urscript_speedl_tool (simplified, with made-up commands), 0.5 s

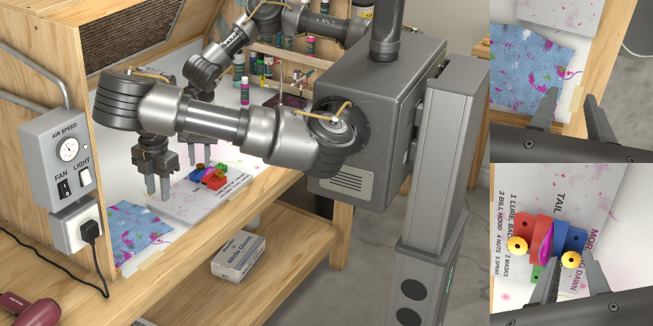R -133 963 1534, 0 100 0, -99 0 11, 31. L -214 880 1262, 0 100 0, 81 0 -58, 35. Base. Camera 1025, 0 53 85, 100 1 0

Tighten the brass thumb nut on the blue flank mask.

right: speedl(in_tool([0.000, -0.001, 0.005, 0.00, 0.00, -0.24]), a=5)
right: rq_move(221)
left: speedl(in_tool([0.000, 0.000, 0.000, 0.00, 0.00, 0.00]), a=5)
left: rq_move(173)
set_base([0.000, 0.000, 0.000])
